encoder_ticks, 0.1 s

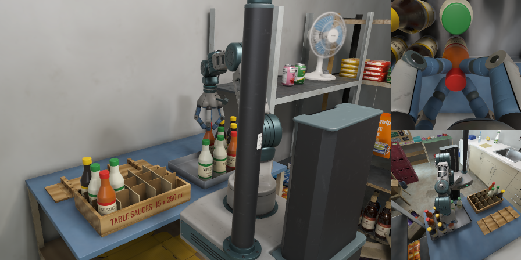R joints 54 -34 25 87 0 68 -66, 557 -274 168, 0 0 -100, 70 72 0, 22, tips 0 -21 155, 21 0 155, 0 20 155, -20 0 155. Torso joints 589. Base. Camera -469 641 613, 73 -60 -32, -63 -78 1
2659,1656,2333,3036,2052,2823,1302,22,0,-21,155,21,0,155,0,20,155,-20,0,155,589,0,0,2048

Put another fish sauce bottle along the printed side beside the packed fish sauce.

2659,1655,2330,3038,2052,2824,1303,4,0,6,139,-19,0,126,0,-20,126,20,0,126,589,0,0,2048
